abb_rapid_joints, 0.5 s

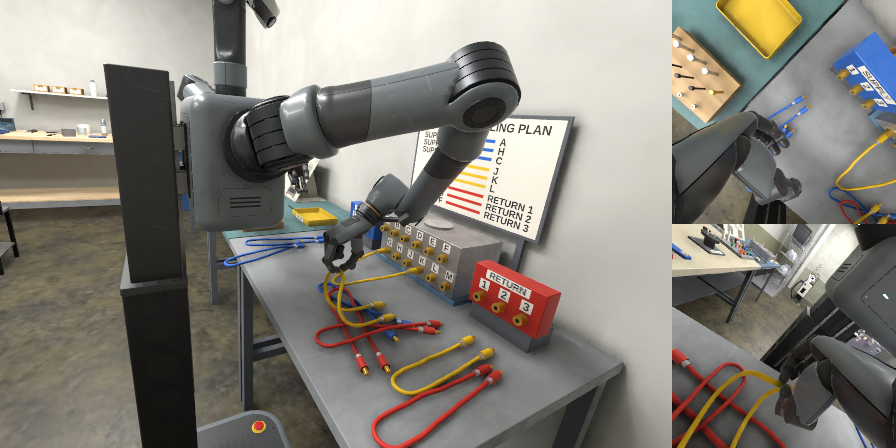R joints 102 65 -127 122 -47 68 49, 255 -141 947, -10 0 -99, -99 9 10, 0, tips 16 36 108, 24 53 109, 6 45 64, -14 42 56. L joints 84 125 -104 113 -54 73 -103, 368 342 1054, -8 -86 -50, -6 -49 87, 47, tips 17 -15 124, 26 -79 125, 6 -79 125, -13 -41 66. Torso joints 684. Base. Camera -91 -737 1279, 46 83 -30, 88 -46 8
T_ROB_R: MoveAbsJ [102.0,64.9,-126.7,122.4,-46.6,67.5,49.4], vmax, fine, tool0;
T_ROB_R: g_MoveTo 0.0;
T_ROB_R: Set_thumb [16.4,35.8,107.6];
T_ROB_R: Set_index [24.4,52.8,109.3];
T_ROB_R: Set_middle [5.6,45.0,63.6];
T_ROB_R: Set_ring [-13.5,42.4,56.3];
T_ROB_L: MoveAbsJ [83.8,124.8,-103.8,113.4,-53.9,73.2,-102.9], vmax, fine, tool0;
T_ROB_L: g_MoveTo 47.3;
T_ROB_L: Set_thumb [17.1,-15.1,123.5];
T_ROB_L: Set_index [26.5,-79.1,124.5];
T_ROB_L: Set_middle [5.6,-78.7,124.5];
T_ROB_L: Set_ring [-13.1,-40.6,66.4];
Set_torso [684.5];
Set_base [0.0,0.0,0.0];

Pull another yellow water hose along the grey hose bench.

T_ROB_R: MoveAbsJ [89.8,57.3,-128.5,123.4,-61.0,51.9,57.4], vmax, fine, tool0;
T_ROB_R: g_MoveTo 0.3;
T_ROB_R: Set_thumb [20.7,56.2,95.7];
T_ROB_R: Set_index [22.4,33.9,94.4];
T_ROB_R: Set_middle [5.6,45.0,63.5];
T_ROB_R: Set_ring [-13.4,42.4,56.2];
T_ROB_L: MoveAbsJ [83.7,124.7,-103.9,113.4,-53.9,73.0,-103.0], vmax, fine, tool0;
T_ROB_L: g_MoveTo 47.5;
T_ROB_L: Set_thumb [17.1,-15.3,123.6];
T_ROB_L: Set_index [26.1,-78.8,124.5];
T_ROB_L: Set_middle [5.6,-78.2,124.5];
T_ROB_L: Set_ring [-13.3,-41.3,66.5];
Set_torso [685.5];
Set_base [-0.1,0.0,0.0];
